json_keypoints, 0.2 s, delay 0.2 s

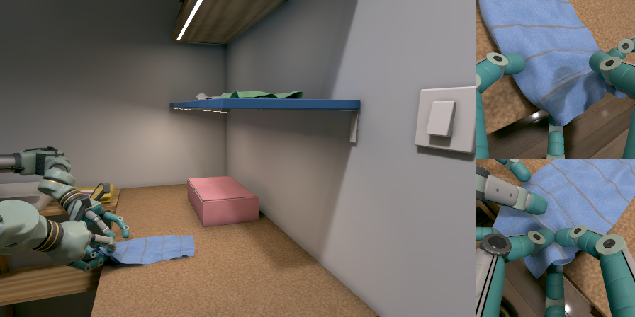R 585 -57 36, 58 58 -57, 41 -81 -41, 2, tips 0 -10 144, 8 3 143, -8 4 143. L 592 13 29, 62 -53 -57, 0 -74 68, 71, tips 0 45 146, 36 -21 146, -37 -21 146. Base. Camera 684 -796 385, 30 94 -17, 95 -30 1
{"right": {"points": [516.4, -127.3, 105.0, 580.9, -48.4, 40.7, 589.9, -66.0, 31.8], "thumb": [0.0, -9.7, 143.6], "index": [7.6, 3.2, 142.8], "middle": [-7.8, 3.6, 143.0]}, "left": {"points": [517.1, 76.8, 98.0, 592.0, -20.1, 59.7, 592.2, 46.6, -1.5], "thumb": [0.0, 45.4, 145.9], "index": [36.2, -21.1, 145.6], "middle": [-36.9, -21.0, 145.6]}, "base": [0.0, 0.0, 0.000]}

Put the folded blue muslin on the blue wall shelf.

{"right": {"points": [516.5, -127.3, 104.9, 579.5, -45.4, 42.2, 591.6, -69.2, 30.1], "thumb": [0.0, 6.2, 134.1], "index": [-13.3, -7.4, 127.5], "middle": [14.3, -8.0, 126.8]}, "left": {"points": [514.5, 77.4, 98.3, 587.4, -21.5, 60.3, 589.4, 46.9, -1.7], "thumb": [0.0, 44.0, 147.0], "index": [38.0, -22.3, 147.0], "middle": [-38.2, -22.3, 146.9]}}
